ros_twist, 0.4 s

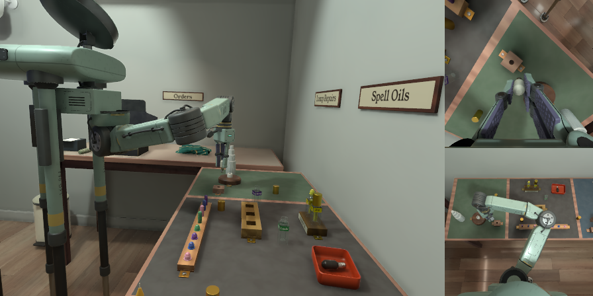R 621 178 115, 0 0 -100, -61 79 0, 18. Base. Camera 681 -925 372, -6 98 -17, 100 7 4

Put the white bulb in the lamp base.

twist: {linear: {x: 0.054, y: 0.197, z: 0.001}, angular: {x: 0.01, y: 0.00, z: 0.74}}
gripper: {position: 0.010}
cmd_vel: {linear: {x: 0.000, y: 0.000}, angular: {z: 0.000}}
